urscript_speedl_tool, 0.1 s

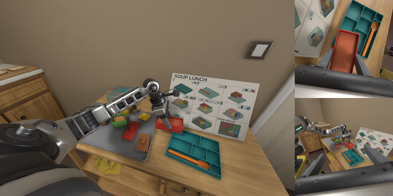R 371 158 -40, -60 15 78, 75 -21 62, 110. L 109 400 383, 45 88 -12, -24 -1 -97, 58. Base. Head 37 34. Camera 1305, 0 56 83, 100 0 0

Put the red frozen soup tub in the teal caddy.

speedl(in_tool([0.000, 0.000, 0.000, 0.00, 0.00, 0.00]), a=5) # right
rq_move(0) # right
speedl(in_tool([0.183, -0.027, 0.164, -0.29, 0.02, 0.49]), a=5) # left
rq_move(135) # left
set_base([0.000, 0.000, 0.00])
set_head([0.00, 0.00])
